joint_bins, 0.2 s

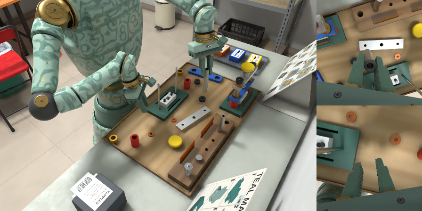R joints 55 48 -72 133 81 -106 87, 372 -153 94, 26 12 -96, 42 -91 0, 24. L joints 73 12 -57 91 102 -130 80, 532 26 223, 24 -13 -96, -50 -87 -1, 18. Torso joints 355. Base. Camera 870 -676 822, -45 54 -71, 79 61 -4

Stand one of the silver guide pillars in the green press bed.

135 138 137 110 149 142 70 55 143 144 114 167 160 122 167 1 128 128 128 128
